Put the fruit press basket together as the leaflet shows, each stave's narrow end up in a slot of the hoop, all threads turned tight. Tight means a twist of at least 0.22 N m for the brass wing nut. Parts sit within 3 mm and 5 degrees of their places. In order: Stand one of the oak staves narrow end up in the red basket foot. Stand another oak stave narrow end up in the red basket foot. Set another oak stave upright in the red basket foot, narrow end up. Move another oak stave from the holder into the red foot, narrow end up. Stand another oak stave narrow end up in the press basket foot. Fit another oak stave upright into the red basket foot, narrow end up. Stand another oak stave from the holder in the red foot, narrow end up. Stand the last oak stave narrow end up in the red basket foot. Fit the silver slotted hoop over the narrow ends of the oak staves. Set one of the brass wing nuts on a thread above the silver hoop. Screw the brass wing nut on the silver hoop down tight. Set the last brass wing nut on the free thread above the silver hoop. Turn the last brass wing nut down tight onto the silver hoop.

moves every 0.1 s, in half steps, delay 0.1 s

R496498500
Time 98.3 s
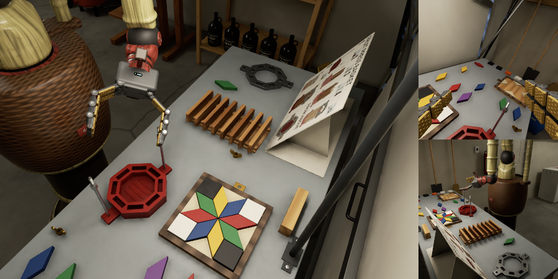C549 R456616349496530405406467494132e444492415

B499502500
B497507500
R498496500 B494515500
B490523500
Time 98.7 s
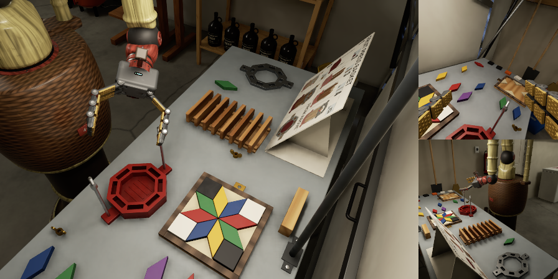C549 R456616351496530405406467494132e444492417

B487529500
B485535500
B483540500
B481544500
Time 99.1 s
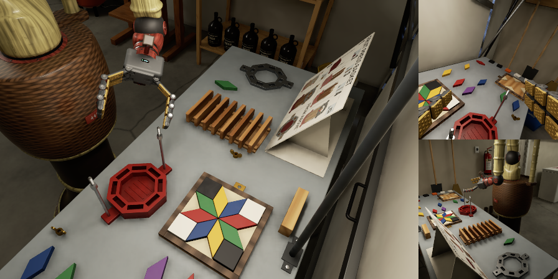C549 R458616365496530405406467494132e446492429

B480547500
B479548501
B479548501
B480547500
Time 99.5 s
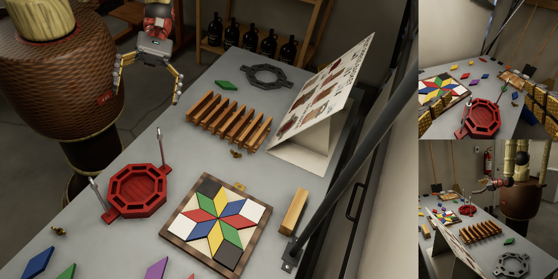C549 R463616389496530405406467494132e450492455

B481545500
B483540500
B485535500
B487530500
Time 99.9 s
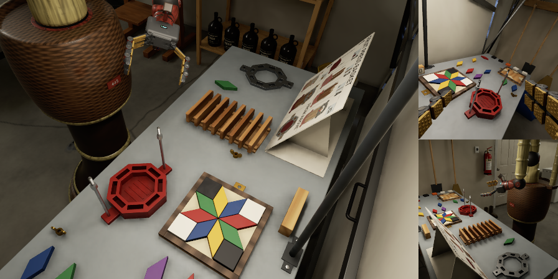C549 R466616407496530405406467494132e453492472

B490523500
B493515500
B497508500
hold
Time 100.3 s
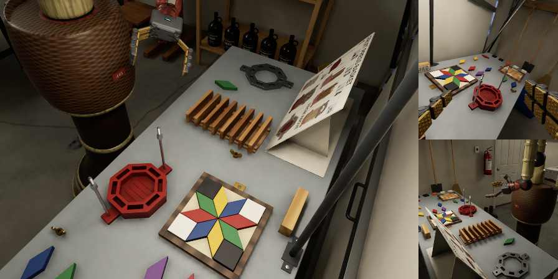C549 R467616414496530405406467494132e454492480

hold
hold
hold
R502498508500504490460
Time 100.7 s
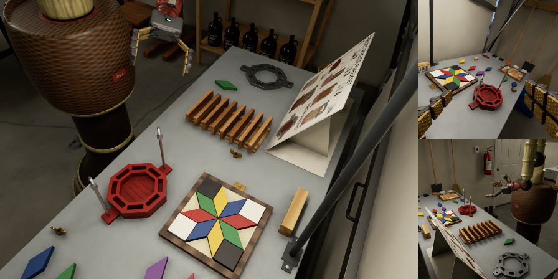C549 R467616414496530405406467493132e454492480

R509502514501510476460
R519508523504520456460
R529512533504530438500
R535514539503536428500
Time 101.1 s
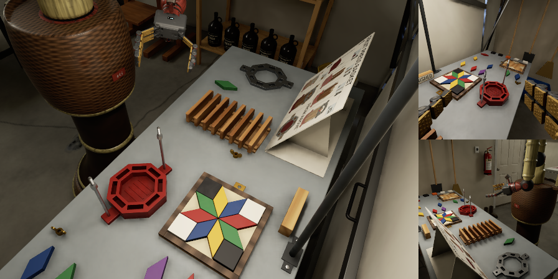C549 R471618419492533406400495507127e454493483

R537516541503538424460
R537516541501540424460
R535516541499542424460
R534518543499542424460
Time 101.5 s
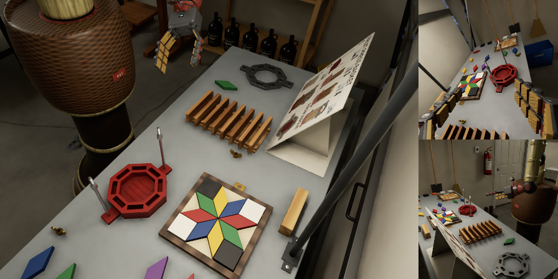C549 R478621427486539409414541531098e455494487

R535518541497544426460
R535518541495546426460
R535522539495548428460
R533526537493548428460
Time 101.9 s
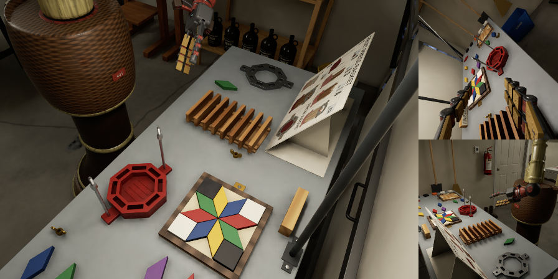C549 R487627437479546414468580551056e457499491

R531528537491550430463
R529532537490552432500
R531534535490552432500
R529536533486554431500
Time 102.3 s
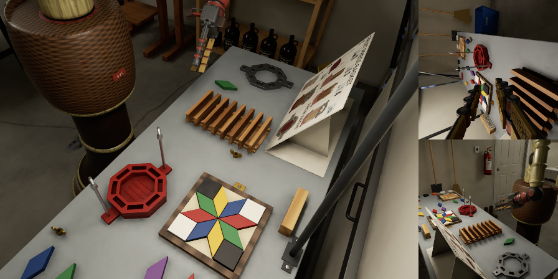C549 R494634445472552419529584545021e461506493

R529536533484556433500
R527538533484556435500
R527538533484556435500
R527538533482558437500
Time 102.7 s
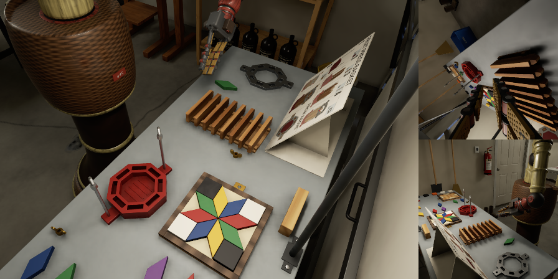C549 R500642452467558425577562514020e466514494

R529536535482560439500
R527538535480562441500
R527536533480560443500
R523532527482552451500
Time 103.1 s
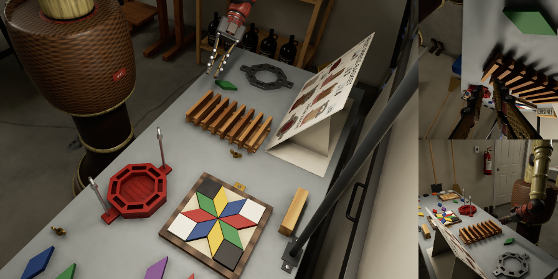C549 R507651459461563433592524469020e470523495

R519524523483544461500
R511516516489532474500
R506508508493518484500
R500502502496508492500
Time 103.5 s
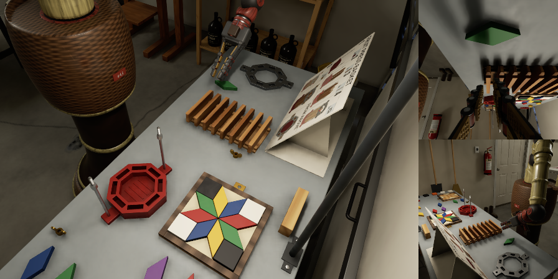C549 R510655463458565437584501446020e473528496

R498498500
R498496500
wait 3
R496494500
R494492500
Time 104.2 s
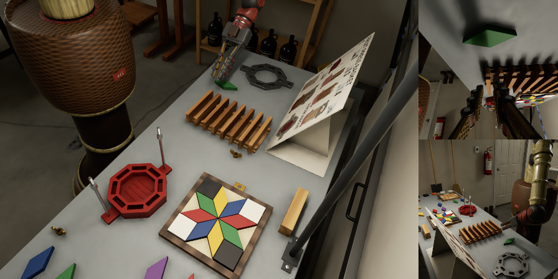C549 R510655463458565437584500445020e473528496

hold
hold
hold
R496502496
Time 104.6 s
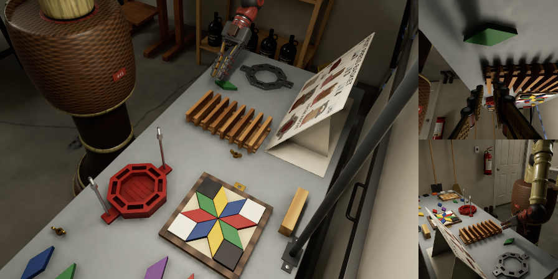C549 R510655463459565437584500445020e472528496

R492508490
R487518483
R483526477
R481530475
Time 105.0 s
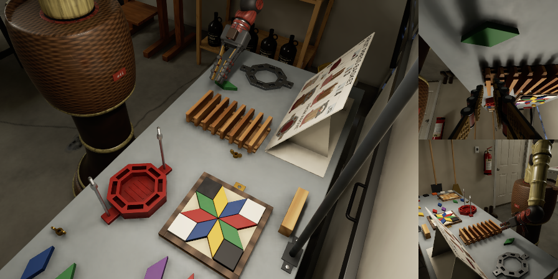C549 R508659460458565437584500445020e473530494

R483530477
R485526481
R487524483
R489520486
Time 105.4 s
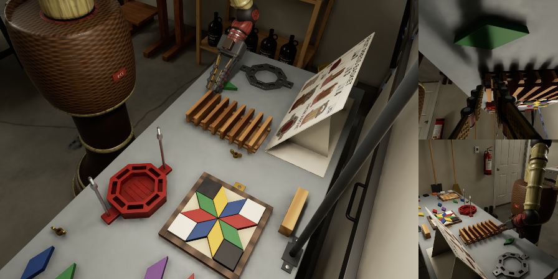C549 R505665456458565437584500445020e474534492

R490518488
R492510492
R494506494
hold
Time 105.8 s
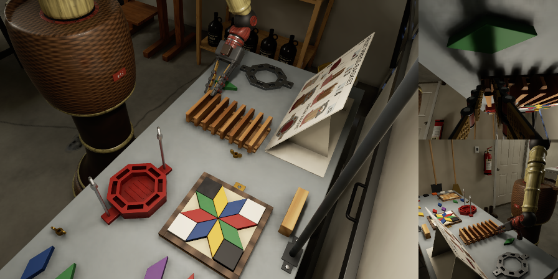C549 R504669454458565437584500445020e474536491

hold
R496496500500500500481
hold
hold
hold
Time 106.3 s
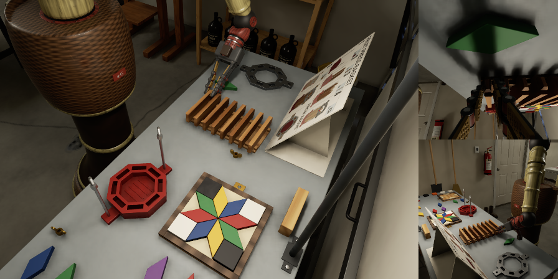C549 R504669454458565437584500445020e474536491

hold
hold
hold
hold
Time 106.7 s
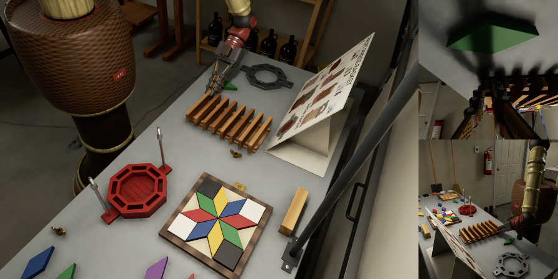C549 R504669454458565437584500445012e474536491

hold
hold
R498488500
R498476500
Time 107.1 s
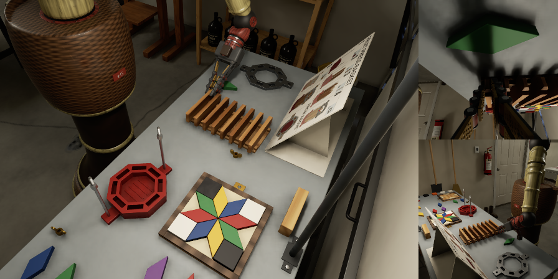C549 R504668454458565437584500445011e474535491

R496456498502498500500
R494440492504496504500
R489426476510486512500
R484418457517476525500
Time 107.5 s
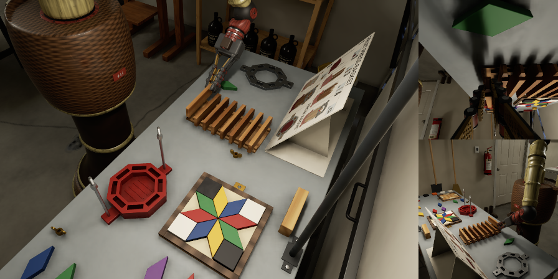C549 R503658452459566437586505450011e471526490

R476412439527462537500
R471408425532454545500
R467408419536450549500
R467406419536448549500
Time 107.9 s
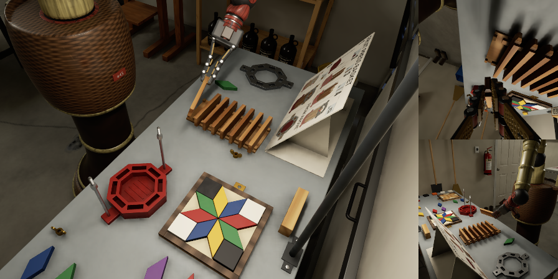C549 R498640438459568439590539483011e463509480

R469408419536448549500
R467408419536446547500
R467414415536446547500
R467420413536446547500
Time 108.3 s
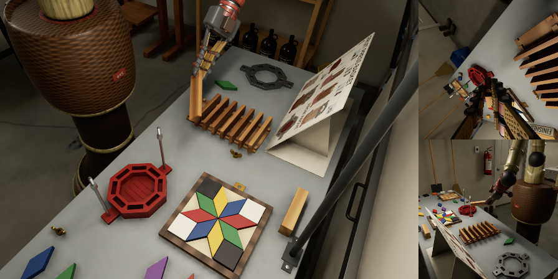C549 R492622421459570442570565530011e452493471

R465432409536446547500
R463440405536444545500
R462450401536444543500
R462458397536444543500
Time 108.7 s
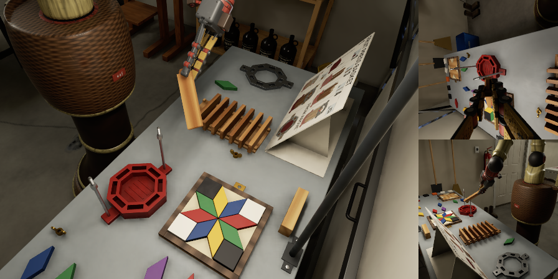C549 R485610401458572445528568568011e444484462

R460470394536444543500
R458480390536442543500
R456490386537442541500
R456496384537442541500
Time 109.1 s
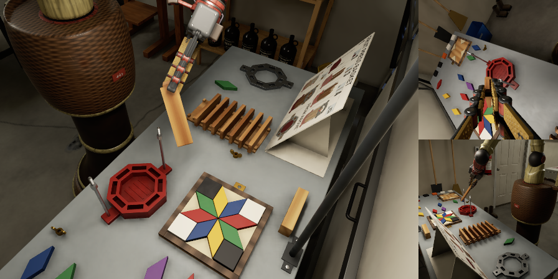C549 R477606378457574448477547585011e440482451

R456500384537440541500
R458502386535442539500
R460512398531448533500
R467524415525456527500
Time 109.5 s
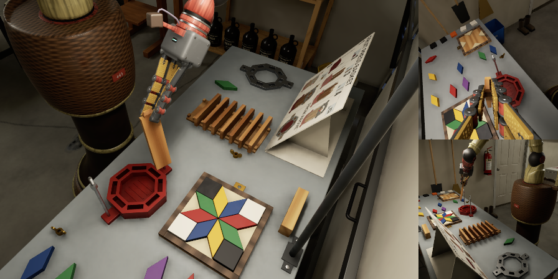C549 R469607355457575450436514576011e438484439

R478546443517470519500
R487562468510482512500
R496570488504490506500
R500564498
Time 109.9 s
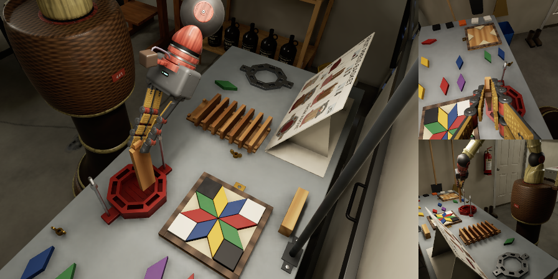C549 R466617346457575451425500566011e440489432

R500548504
R500528504
R500510502
hold
